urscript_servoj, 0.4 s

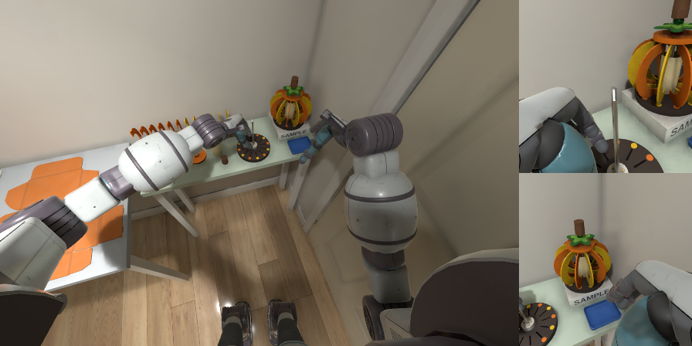R joints 10 13 1 133 15 -93 49, 537 -196 212, 12 46 -88, 88 -46 -12, 119, tips 21 -14 152, 30 130 154, 6 130 155. L joints 48 35 -62 98 27 -48 69, 687 4 69, 1 -45 -89, -100 1 -2, 23, tips 22 -28 154, 22 -89 155, 9 -54 92. Torso joints 554. Base. Camera 115 -5 758, 51 -3 -86, -6 -100 0
servoj([0.1787, 0.2245, 0.0101, 2.3270, 0.2686, -1.6192, 0.8586]) # right
rq_move(0) # right
set_thumb([0.021, -0.014, 0.152]) # right
set_index([0.030, 0.130, 0.154]) # right
set_middle([0.006, 0.130, 0.155]) # right
servoj([0.8299, 0.6033, -1.0756, 1.7045, 0.4797, -0.8293, 1.2114]) # left
rq_move(206) # left
set_thumb([0.022, -0.028, 0.154]) # left
set_index([0.022, -0.089, 0.155]) # left
set_middle([0.009, -0.054, 0.092]) # left
set_torso([0.554])
set_base([0.000, 0.000, 0.0000])

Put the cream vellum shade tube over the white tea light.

servoj([0.1810, 0.2246, 0.0093, 2.3270, 0.2677, -1.6207, 0.8589]) # right
servoj([0.7604, 0.5938, -0.9664, 1.8631, 0.2081, -1.1986, 1.5600]) # left
rq_move(188) # left
set_thumb([0.022, -0.022, 0.154]) # left
set_index([0.022, -0.094, 0.155]) # left
